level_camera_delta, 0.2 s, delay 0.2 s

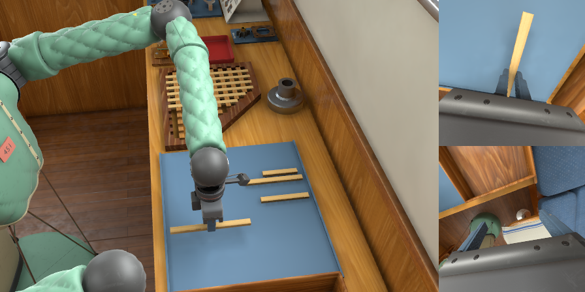R -146 797 329, 0 100 0, 2 0 -100, 110. L -21 958 697, 0 100 -1, 14 -1 -99, 15. Base. Camera 1871, 0 70 71, 100 0 0

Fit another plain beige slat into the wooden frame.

R501500501 L490490603500500500485 B500500500
